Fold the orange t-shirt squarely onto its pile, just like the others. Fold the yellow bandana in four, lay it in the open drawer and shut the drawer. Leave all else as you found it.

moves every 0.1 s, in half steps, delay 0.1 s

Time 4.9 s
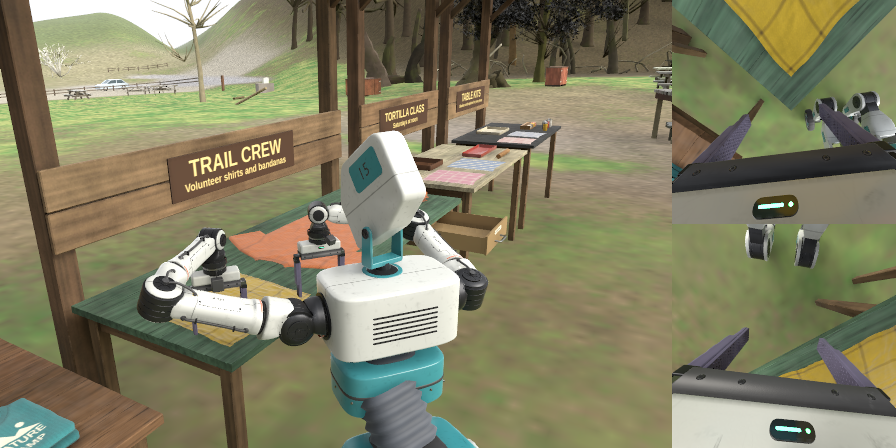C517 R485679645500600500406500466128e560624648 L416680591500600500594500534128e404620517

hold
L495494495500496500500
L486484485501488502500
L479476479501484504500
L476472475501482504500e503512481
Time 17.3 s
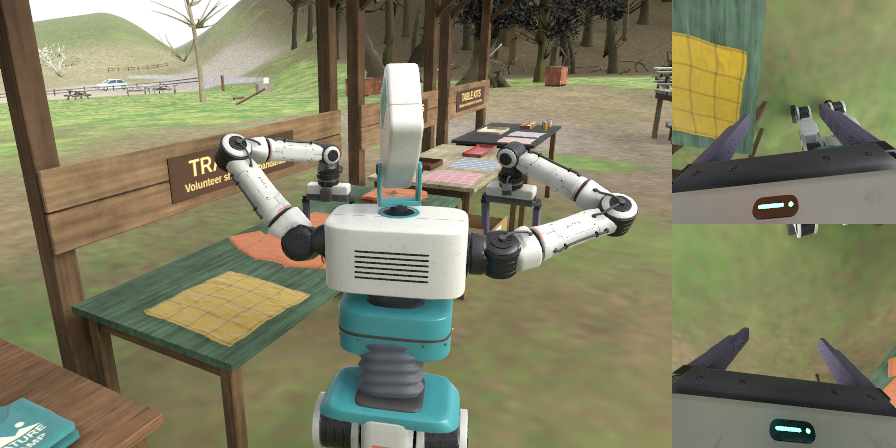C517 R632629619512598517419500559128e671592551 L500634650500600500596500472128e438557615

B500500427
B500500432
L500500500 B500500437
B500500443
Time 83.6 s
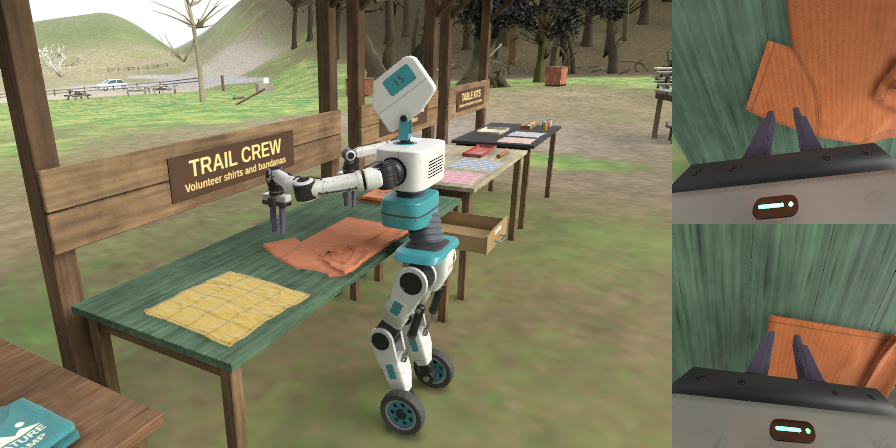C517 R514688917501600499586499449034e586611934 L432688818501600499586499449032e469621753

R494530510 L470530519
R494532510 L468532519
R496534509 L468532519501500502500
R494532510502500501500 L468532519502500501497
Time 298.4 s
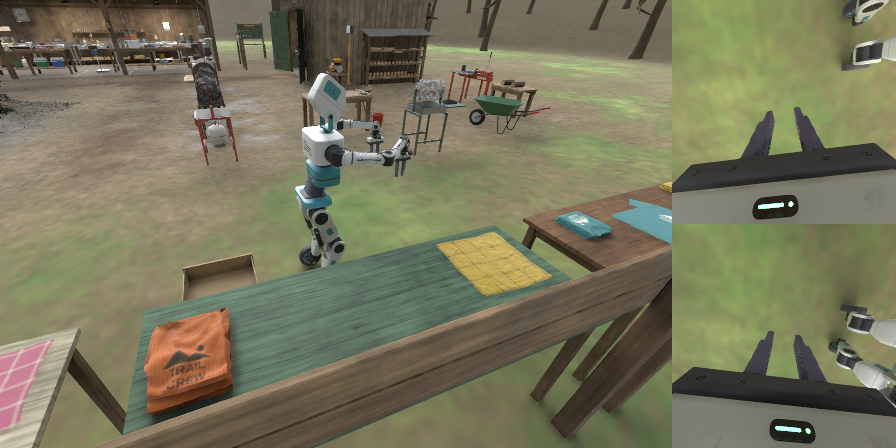C534 R627741768500600500408500461038e591681702 L589741854500600499408500461038e514674865

B560500500
B557500500
B554500499
B551500499
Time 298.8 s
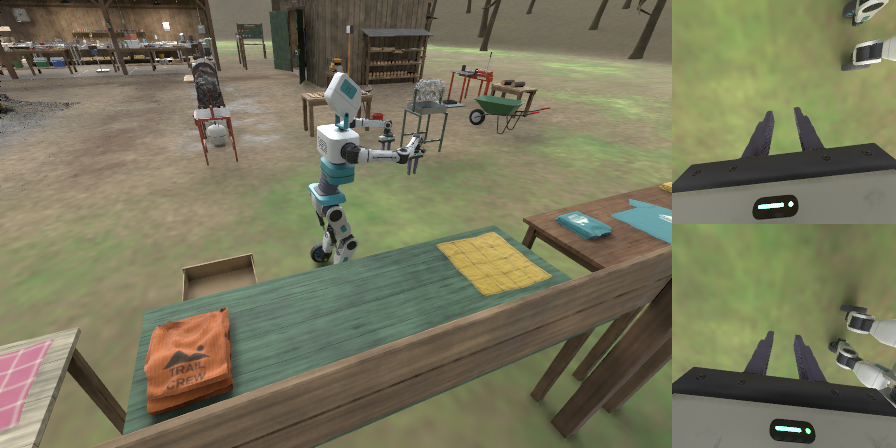C534 R651741778500600500408500461038e614681712 L613741864500600499408500461038e538674875

B548500500
B544500500
B540500500
B537500500
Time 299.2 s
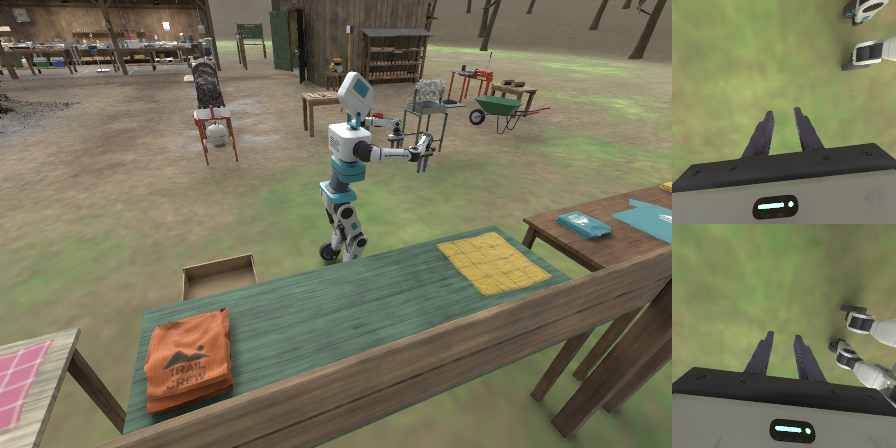C534 R670741785500600500408500461038e633681720 L632741872500600499408500461038e557674883

B534500500
B530500500
B526500500
B521500500
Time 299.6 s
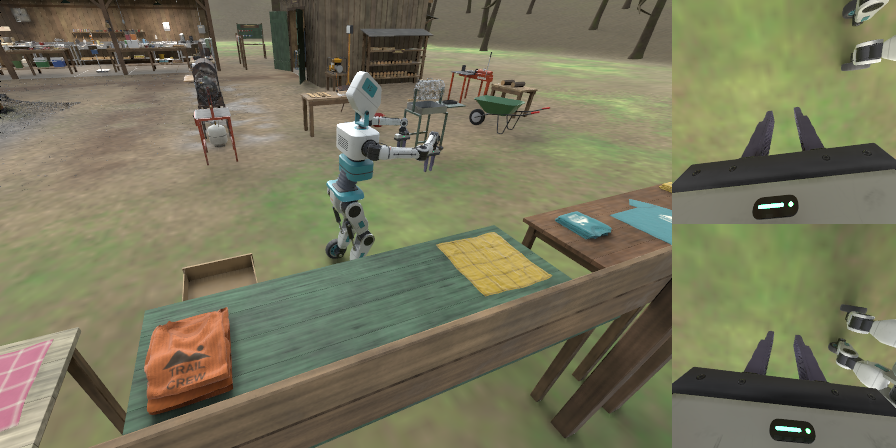C534 R682741791500600500408500461038e645681725 L644741877500600499408500461038e569674889

B517500500
B513500500
B509500500
B505500500
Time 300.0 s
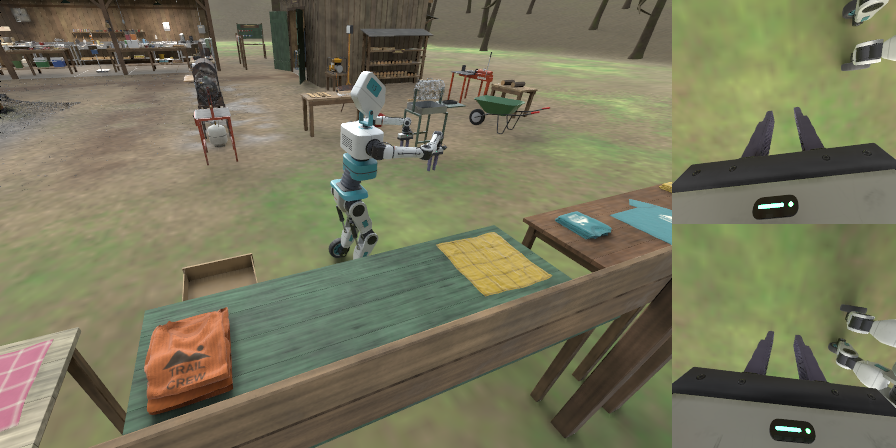C534 R688741793500600500408500461038e651681728 L650741880500600499408500461038e575674891

B502500498
B503500494
B507500488
B512500481
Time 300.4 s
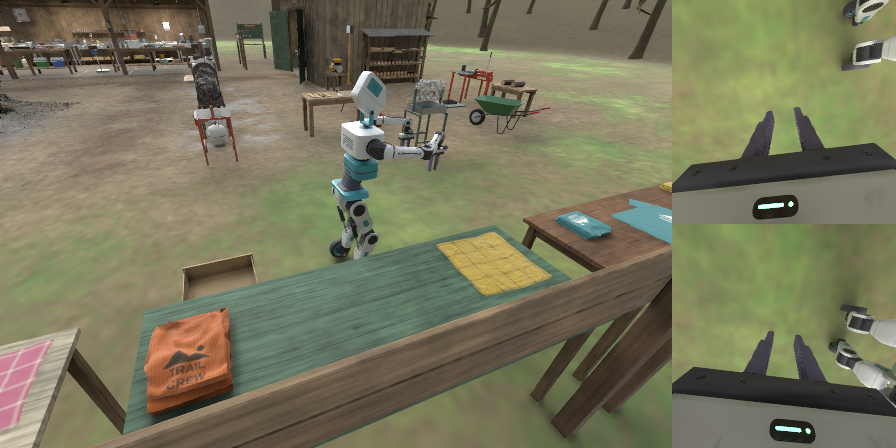C534 R689741791501600500407501463038e652681726 L653741878501600499407500463038e579674891

B516499474
R501500498 L501500498 B520499468
L502500497 B523499462
R501500498 B527499456
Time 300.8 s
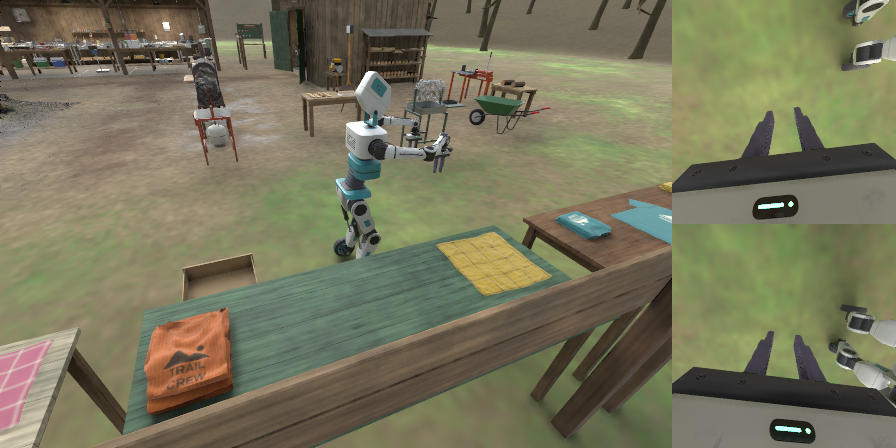C534 R699741779501600500404501472038e655681718 L671741869500600499404500472038e599674889

B530499451
R501502498 B533499446
B536498441
L501500498 B539498436
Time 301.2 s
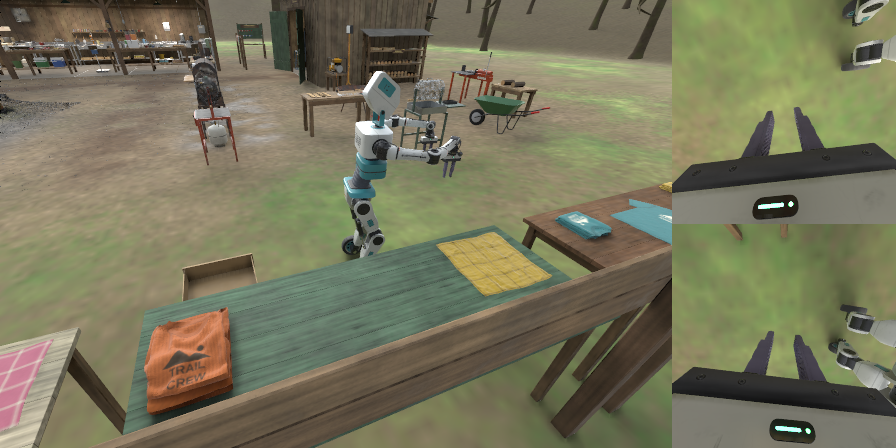C534 R712741757501600500401501488038e659681704 L700741851500600499401500488038e632674882

B541497432
B543497428
R500500497 B544497426
B546497423
